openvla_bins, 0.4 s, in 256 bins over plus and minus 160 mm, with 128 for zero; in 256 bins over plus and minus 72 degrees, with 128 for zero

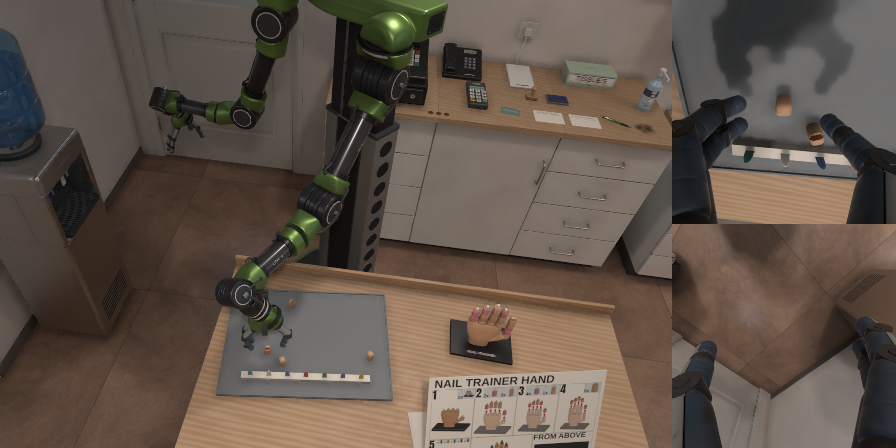R -610 -336 2136, -6 70 71, -72 46 -51, 126, tips 0 -75 146, 12 74 147, -12 74 147. L -190 327 1442, -6 70 71, 100 2 6, 69, tips 0 44 146, 12 -43 146, -12 -42 147. Base. Camera 2182, 6 -70 -71

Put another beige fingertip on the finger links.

128 128 128 128 128 128 255 128 128 128 128 128 128 128 128 128 128 136 136 128 124 124 91 128 118 128 128 138 128 128 138 128 128 128 128
